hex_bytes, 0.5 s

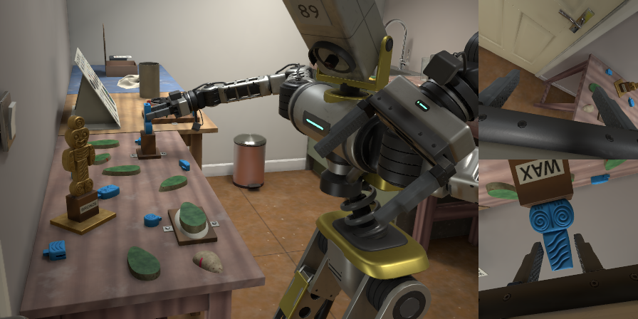R -272 375 1460, -93 26 -27, 29 2 -96, 47. L 139 198 506, -73 68 -9, -43 -34 84, 110. Base. Camera 514, 1 33 94, 100 -4 0

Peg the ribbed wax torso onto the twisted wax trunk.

806880641853811841929800800800800800800000800800800
